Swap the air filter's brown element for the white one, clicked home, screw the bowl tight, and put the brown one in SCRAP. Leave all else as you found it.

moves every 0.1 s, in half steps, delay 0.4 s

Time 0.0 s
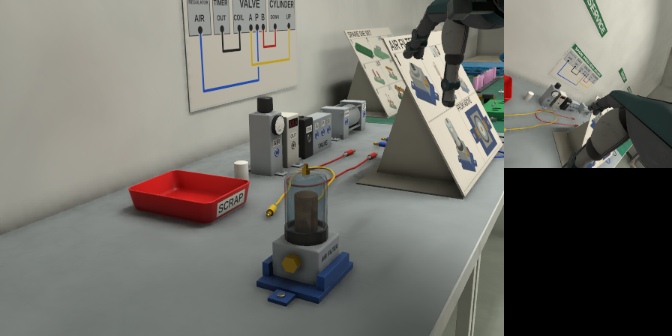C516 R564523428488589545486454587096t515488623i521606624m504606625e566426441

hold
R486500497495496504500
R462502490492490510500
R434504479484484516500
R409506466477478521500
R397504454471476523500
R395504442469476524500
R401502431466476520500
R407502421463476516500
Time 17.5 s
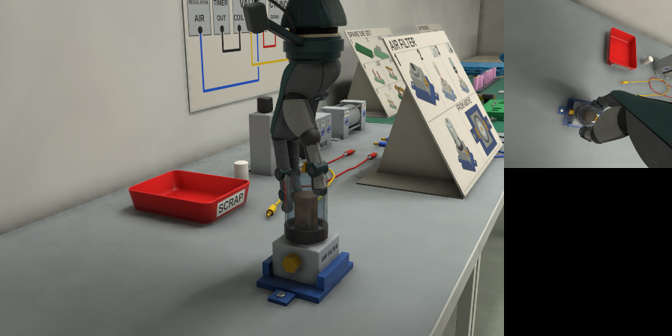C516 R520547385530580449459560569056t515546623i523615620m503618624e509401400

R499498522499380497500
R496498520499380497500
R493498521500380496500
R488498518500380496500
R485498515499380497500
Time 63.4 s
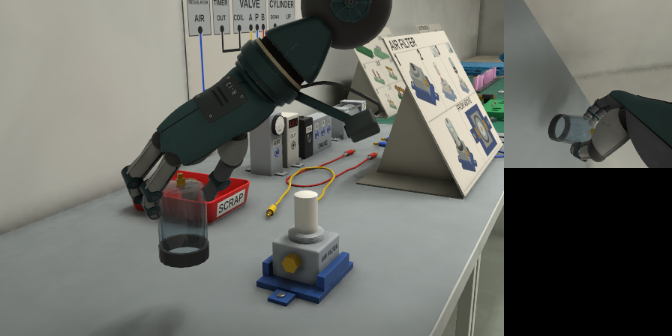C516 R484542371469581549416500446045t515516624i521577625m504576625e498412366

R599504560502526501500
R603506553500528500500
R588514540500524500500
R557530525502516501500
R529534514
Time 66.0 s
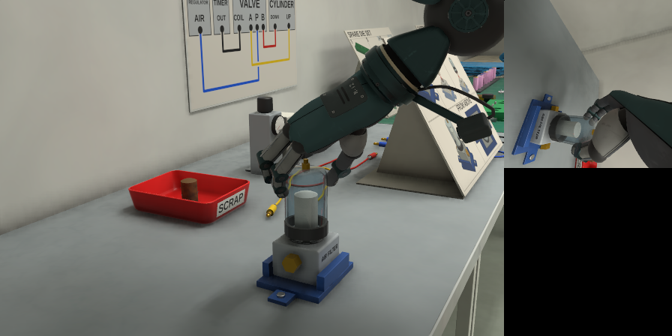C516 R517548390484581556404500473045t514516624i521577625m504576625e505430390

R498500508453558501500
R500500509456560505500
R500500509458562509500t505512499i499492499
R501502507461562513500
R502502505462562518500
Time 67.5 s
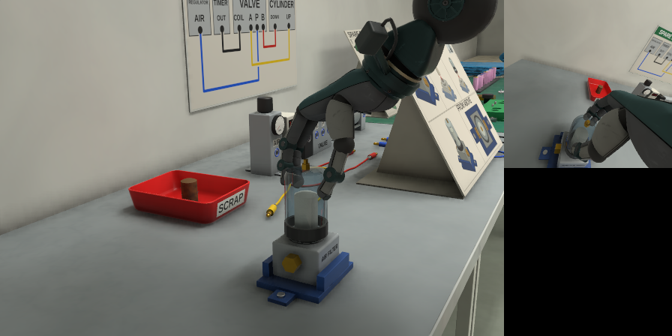C516 R518548391465591480451500587045t514516624i521577625m504575624e512427404

hold
hold
hold
R497498501t502506500i500496500m500497500
R497496501501500498500t499500500i501500500m500499500
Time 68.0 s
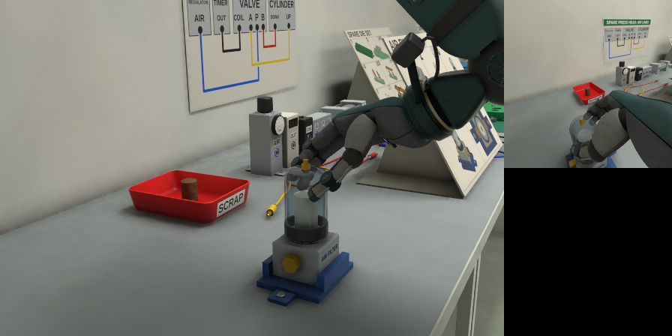C516 R518548391428568484479500598045t515517624i521577625m504577625e517446402

R497494501506494490500t500498500i500502500m500502500
R496494500514482478500t500496500i500504500m500504500
R491492500530464459500t501490500i499511500m500511500
R489490499542444441500t501477499i500521500m500522500
R488490498547428432500t501472497i500527497m501529498
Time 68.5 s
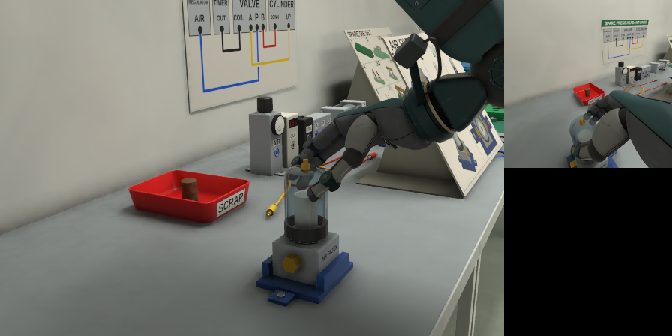C516 R518548391428568484479500598047t514515624i521577626m503577625e517447402

R489492496546418430500t500471492i500531488m501531491
R488494493544412433500t501473486i500530482m501530484
R490496492541406438500t499479486
R490498492539402442500t497487489i500512491m500512491
R493500492536398447500t500494494
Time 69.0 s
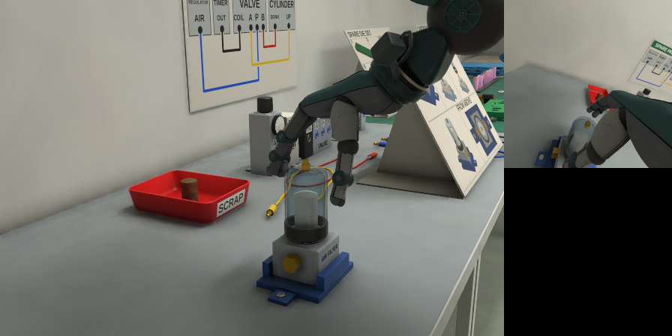C516 R517547391472595489437490577096t515490623i521603624m504604624e512430403

R496502491533396452500t501498497
R498502492530394455500
R499502493527392456500
R502502492523390458500
R504502493520390461500
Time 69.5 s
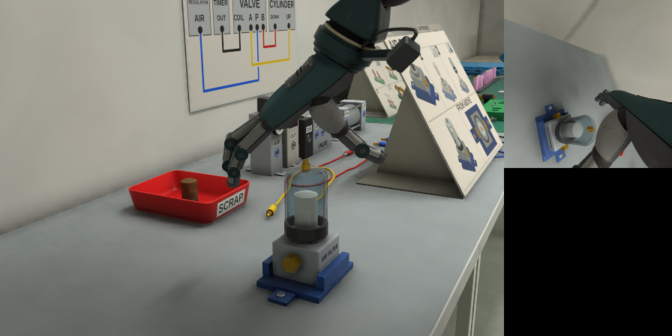C516 R517547391519595524402519502096t514464607i521629607m504630609e506409396

R505500496516388463500
R504500500511388465500
R505500503507386467500
R498500508504388472500
R489500515502392480500
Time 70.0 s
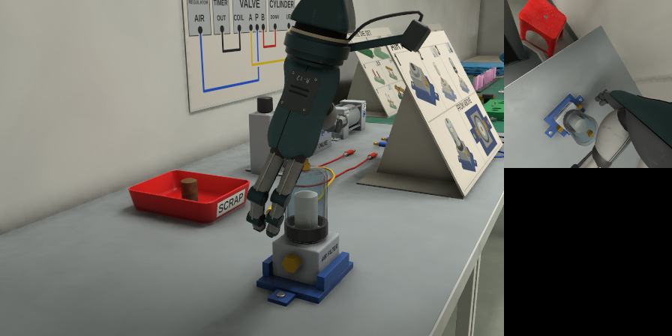C516 R518547390509579560452556433096t515464606i521629607m504630608e503403388

R485498519500402488500
R482498520499416493500
R482498520499432497500
R484498516499444497500
R492500510500466500500
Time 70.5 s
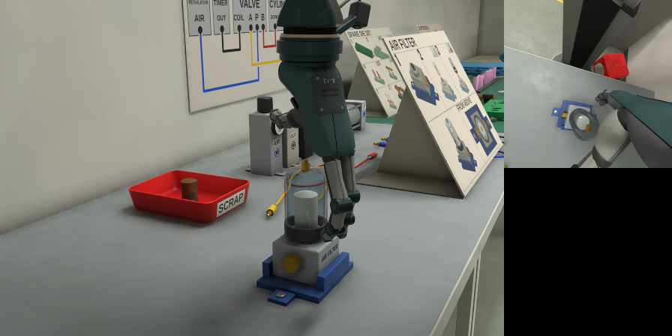C516 R515547392467579552540562432096t515464606i521629607m504630608e503401387

R496500503
hold
hold
hold
hold
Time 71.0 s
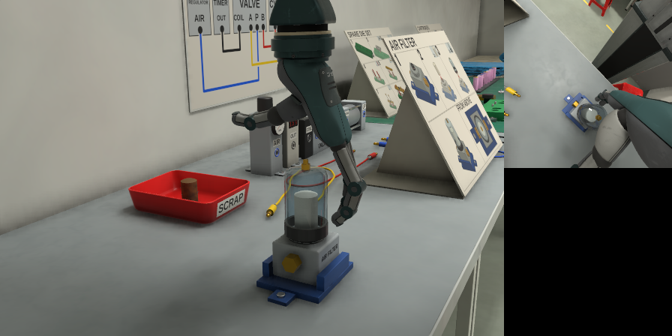C516 R511547395449580531569560459096t515464606i521629607m504630608e505400392

Rt506506508i502494506m500494507
Rt507516513
Rt502520514i501494507m500494508
Rt492521510i500493506m500493507
Rt491532509i500493506m500492507
Rt494540506i500493505m500490507
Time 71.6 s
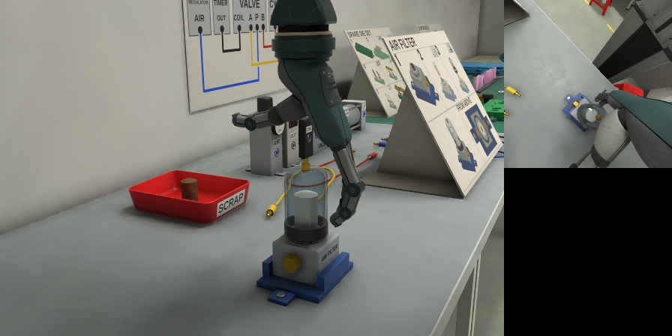C516 R511547395448580531568560459096t519467611i522627610m504628612e505400392

Rt500542502i499492504m500499503
R496500503500500500500t504541496i499492504m500490504
Rt506536493i499488506m500485505
Rt505526493i499490505
R494500503t504519492i499491504m501487504
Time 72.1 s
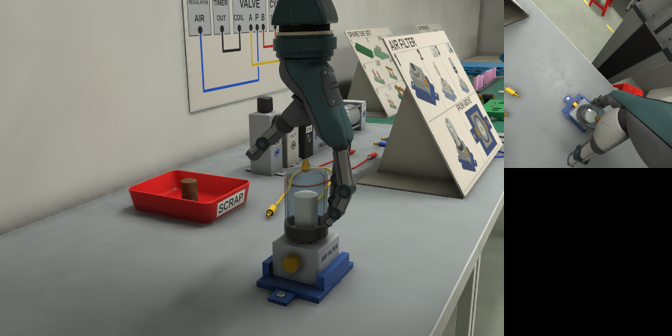C516 R512547394449580531569560459093t512512627i522618618m504620621e505400392

Rt505524488i499493503m502489503
R495500504501504503500t504525487
R499500506501526503500t501523488i499490504
R502502508501552503500t499521489m502486504
R507502508503582504500t498521489
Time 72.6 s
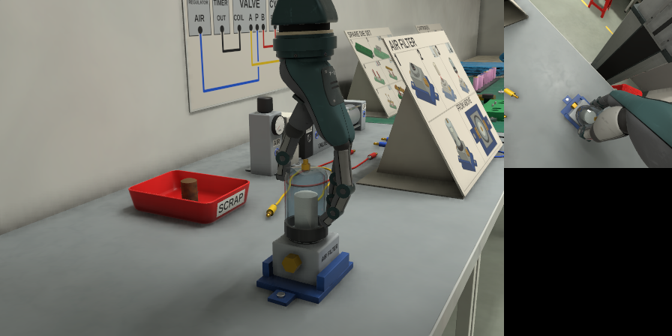C516 R512547394450581531569559458056t517546623i522616620m503618623e505400392

R511502509503604504500t498521489m503486504
R513502505503618504500
R514502503503622504500
R514502499503622504500
R512502495503622504500
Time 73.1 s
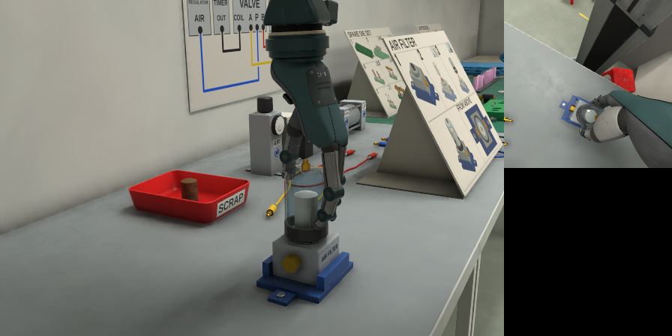C516 R514547397468581549546559433056t516548622i523617619m504620622e505400392

R510502494502622501500
R508502490502624501500
R504502489502624501500
R502502488502622501500
R498502487502622501500
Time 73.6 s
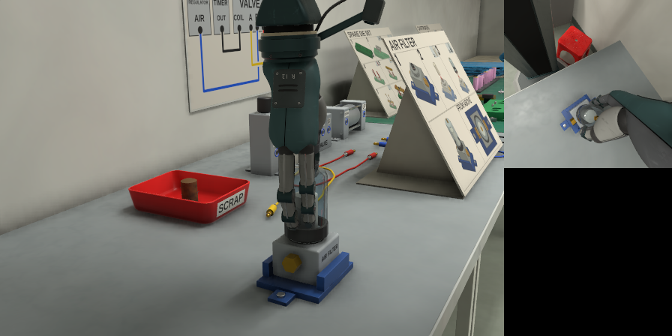C516 R521547397528580553465560428057t514547623i524616619m506620622e506399393

R494502485500624500500
R491502488500624500500
R488500489498624499500
R486500492498622499500
R484500496498622499500
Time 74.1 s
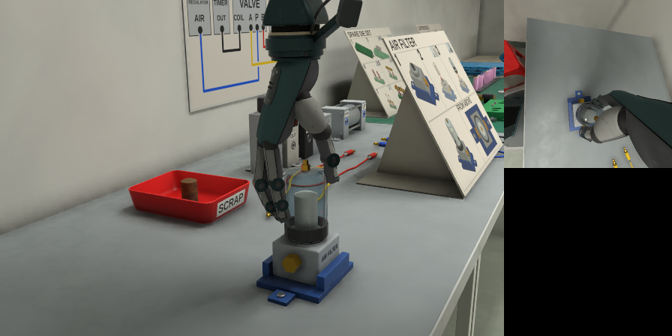C516 R524547391560580502420560497057t514546623i525616620m506619622e508400398

R482500499498624499500
R481500501497624496500
R482500504497622496500
R484500507498622499500
R487500511498622499500
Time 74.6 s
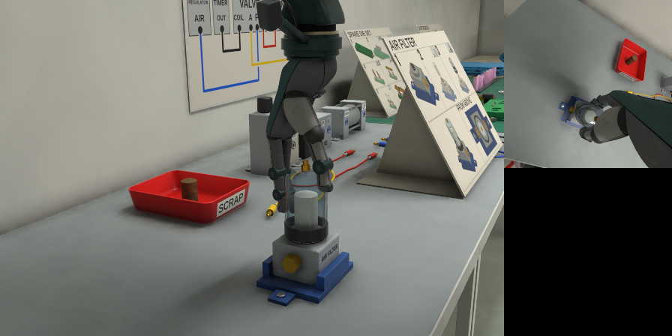C516 R520547385530580449459559569056t514545623i524615620m506618623e509400400

R488500514498622499500
R491500516498622499500
R493500517498622499500
R497500517500622500500
R502500517500616500500
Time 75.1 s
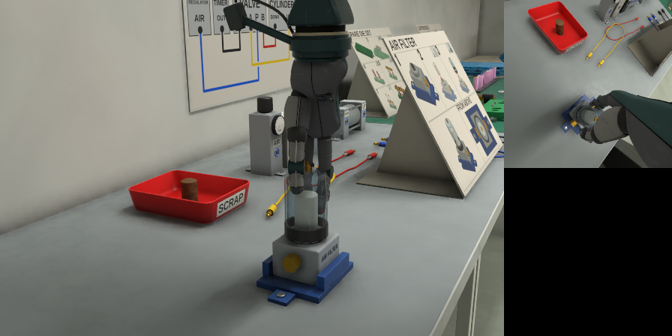C516 R513547385468580449541560568057t513545623i524615620m505618623e508401398

R504500514500594500500
R504500509502568501500
R504500505501538503500
hold
R503500499501502503500
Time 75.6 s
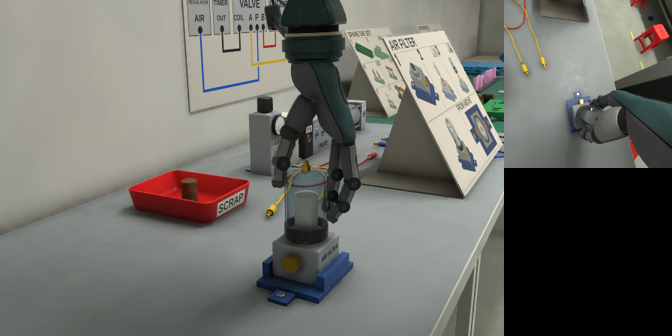C516 R511547391441581501581559498057t512545623i523615620m505619623e506401394

hold
Rt501496501i501508495m500510496
Rt501470504i502508494m500519490
Rt505471504i503507495m500519490
Rt504474503i502512492m500516490
Rt500492499i501514489m500507496
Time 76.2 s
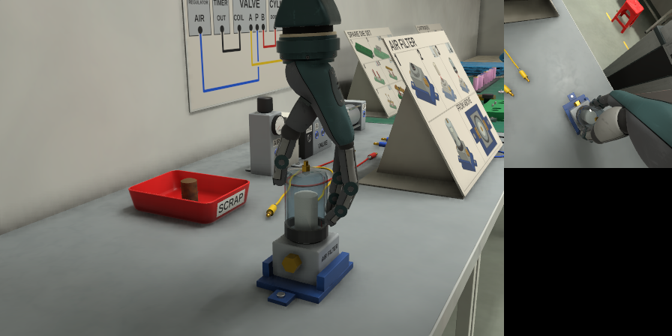C516 R511547393443581515578559479056t512546623i523615620m505619623e505400393

Rt499505498i500511492m499503499
Rt499510498i499505496m499501501
Rt500510499
Rt500506499
Rt500502499
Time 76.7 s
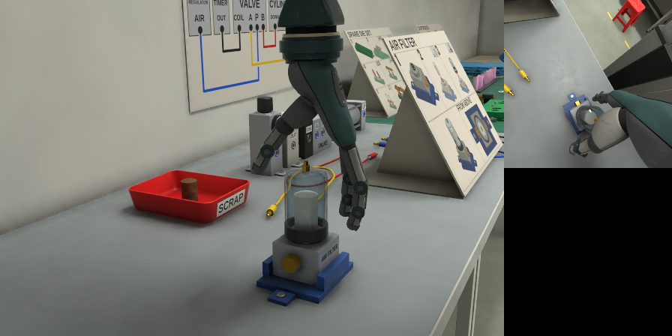C516 R511547393442580515578560479096t516516627i526630610m505641611e505401393

Rt500499500
hold
Rt500499500
R500500500500496500500t500499500
R499500497500476500500t500499500
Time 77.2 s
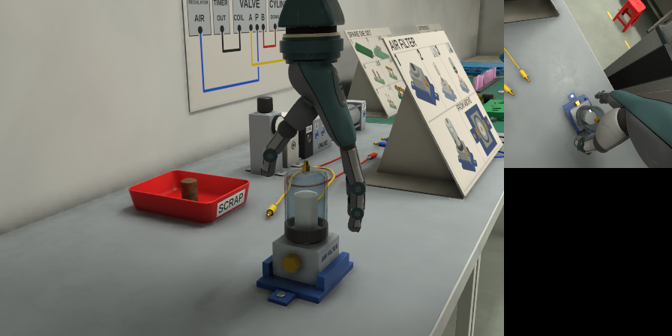C516 R511547393442580515578560480096t515527625i525635606m504642612e505401393

R500500491500450500500
R502500485500418500500
R501500482500394500500
R505500482500382500500t500499500
R510500483500380500500
R515498485500380500500
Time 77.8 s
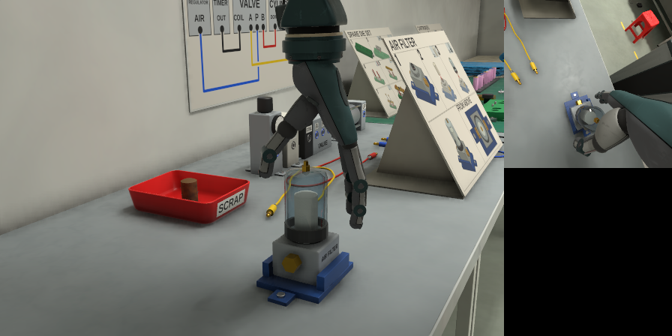C516 R511547391440580501580560499096t515525625i525635606m504642612e506401393

R517498486500380500500
R519500490500380500500
R521500496500378500500
R520500502500378500500
R519500506500378500500
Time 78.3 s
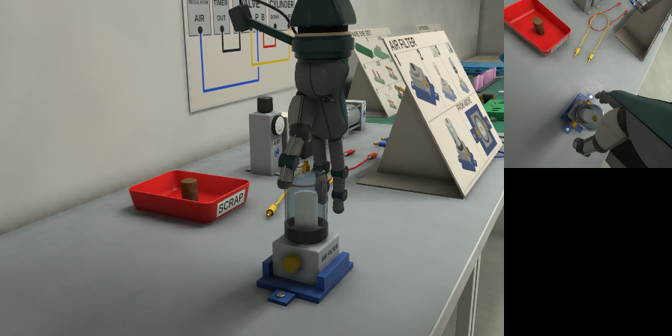C516 R514547385469580448542560568096t515525625i525635606m504642612e507401397

R517500510500380500500
R517500514500380500500
R514500517500380500500
R510500519500380500500
R503500520500378500500
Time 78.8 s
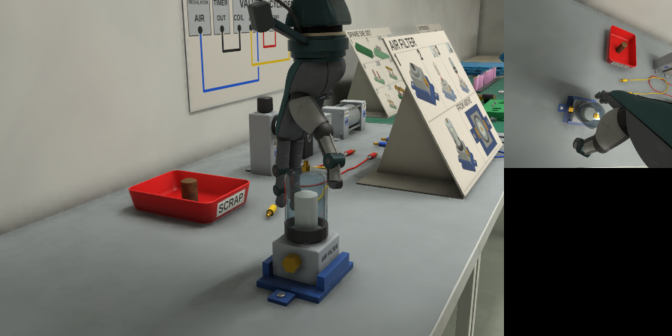C516 R522547384531580448460560569096t515524625i525635606m504642612e509401400

R499500522500378500500
R496500520500380500500
R491500520500380500500
R488500518500378500500
R484500516500378500500
